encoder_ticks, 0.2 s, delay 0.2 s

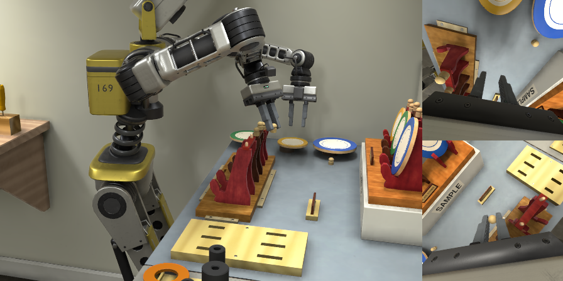R joints 119 16 -112 114 -88 92 143, 400 -99 221, 33 -40 -86, -77 -64 0, 16. L joints 92 42 -96 84 -72 76 -62, 498 166 153, -6 -30 -95, 98 -21 0, 29. Torso joints 437. Base. Camera 296 -1525 640, -5 95 -31, 100 5 0
3397,2226,772,3350,1042,3093,3677,16,3090,2524,955,3005,1224,2918,1340,29,437,0,0,2048

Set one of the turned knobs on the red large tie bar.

3452,2234,804,3438,1158,3157,3848,0,3091,2524,955,3005,1224,2918,1340,29,437,0,0,2048
